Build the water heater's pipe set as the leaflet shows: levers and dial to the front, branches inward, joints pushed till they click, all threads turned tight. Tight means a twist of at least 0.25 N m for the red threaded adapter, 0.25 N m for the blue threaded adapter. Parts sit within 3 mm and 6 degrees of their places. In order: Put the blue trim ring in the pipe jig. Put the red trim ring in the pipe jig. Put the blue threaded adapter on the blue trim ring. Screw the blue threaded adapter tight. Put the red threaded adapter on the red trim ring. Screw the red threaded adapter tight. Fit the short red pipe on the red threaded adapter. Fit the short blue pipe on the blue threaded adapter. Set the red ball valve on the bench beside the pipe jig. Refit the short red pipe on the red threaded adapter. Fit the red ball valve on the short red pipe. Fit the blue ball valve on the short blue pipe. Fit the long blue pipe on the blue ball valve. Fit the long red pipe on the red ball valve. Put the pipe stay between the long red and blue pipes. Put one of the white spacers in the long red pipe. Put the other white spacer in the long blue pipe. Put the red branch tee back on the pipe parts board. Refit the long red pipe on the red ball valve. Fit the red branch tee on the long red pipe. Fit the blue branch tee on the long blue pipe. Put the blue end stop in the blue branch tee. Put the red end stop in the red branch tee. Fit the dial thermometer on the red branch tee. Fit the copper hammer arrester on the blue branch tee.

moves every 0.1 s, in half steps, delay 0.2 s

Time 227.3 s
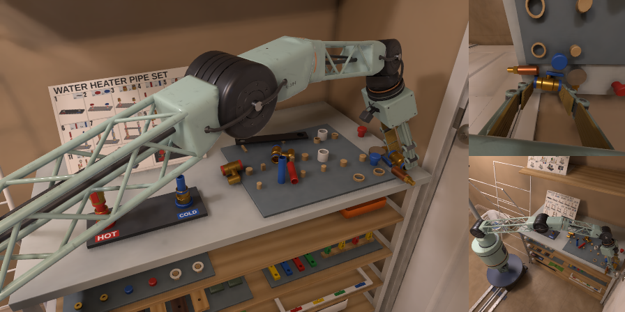C534 R620641464542591509479500598071e496553379

R461424486501478502500
R453428485500470503500
R450438482498464504500
R442438479498458504500
R431438475500452506500
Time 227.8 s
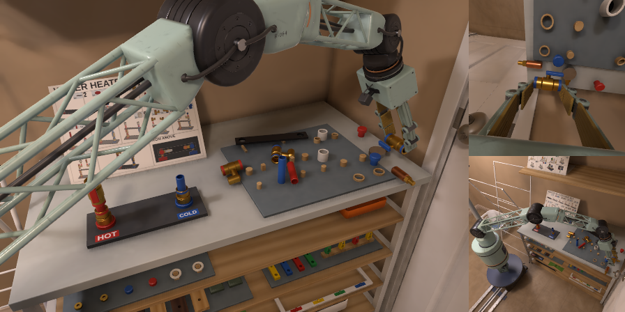C534 R610624461540590518457501590071e489522371

R421440473500448506500
R417444471500446506500
R413452472498446507500
R409456471498444507500
R404464469498444507500
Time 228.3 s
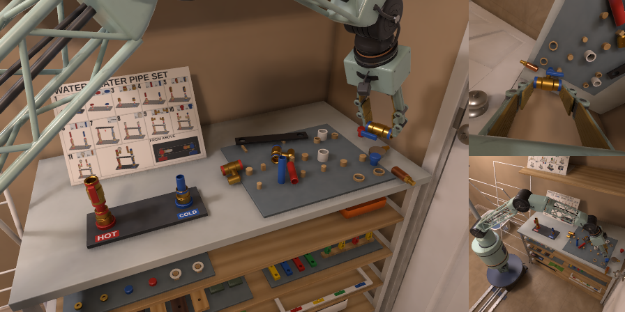C534 R592611455530590533425501566071e479494356

R400472467498442507500
R395480467498440507500
R395486467500438506500
R391496465500438506500
R391504465497438505500
